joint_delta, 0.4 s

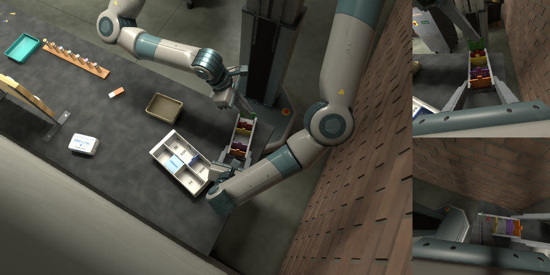R joints 47 19 -86 117 -126 67 -11, 357 117 938, -11 50 -86, 97 23 0, 1. L joints 54 18 -81 51 101 -104 45, 486 147 870, -76 -17 -63, -22 98 0, 69. Torso joints 903. Camera 799 272 1824, -30 -24 -92, -49 87 -7

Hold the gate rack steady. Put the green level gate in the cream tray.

R510525501529493501511499 L500500500501500500501490
